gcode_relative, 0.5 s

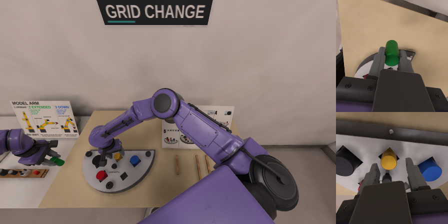R 470 104 95, 1 1 -100, -20 -98 -1, 55. L 555 372 155, 0 0 -100, 92 -39 0, 29. Base. Camera 120 -35 733, 58 -31 -75, -47 -88 0

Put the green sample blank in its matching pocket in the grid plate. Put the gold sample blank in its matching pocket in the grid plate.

T1 G91 G1 X-35.5 Y-105.6 Z8.6 A-0.2 B0.3 C0.0 S93.9
T2 G91 G1 X-67.7 Y-92.1 Z-1.0 A0.0 B0.0 C0.0 S0.0
